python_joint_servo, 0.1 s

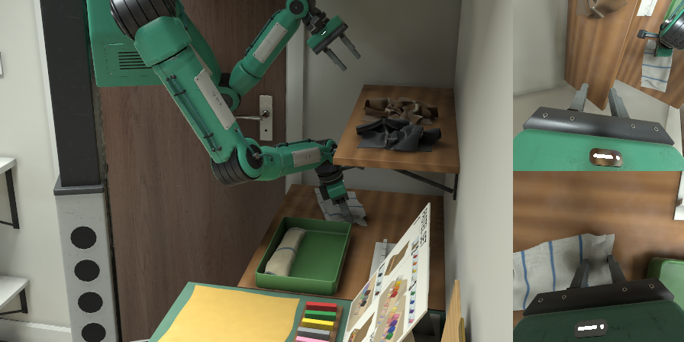R joints 27 3 -54 65 6 -66 58, 601 -7 817, 37 -2 -93, -11 -99 -3, 36. L joints 31 9 -20 118 19 -100 -79, 625 121 1234, 63 -24 -74, -70 23 -68, 40. Torso joints 882. Base. Camera 113 -1744 1629, 12 93 -35, 99 -13 -1
right.servo_j([0.472, 0.059, -0.939, 1.138, 0.103, -1.157, 1.010])
right.gripper.move(0.036)
left.servo_j([0.533, 0.161, -0.342, 2.062, 0.323, -1.738, -1.371])
left.gripper.move(0.040)
torso.move(0.882)
base.move(0.000, 0.000, 0.000)

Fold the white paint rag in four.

right.servo_j([0.469, 0.061, -0.935, 1.133, 0.112, -1.139, 1.008])
right.gripper.move(0.033)
left.servo_j([0.534, 0.161, -0.342, 2.061, 0.323, -1.738, -1.371])
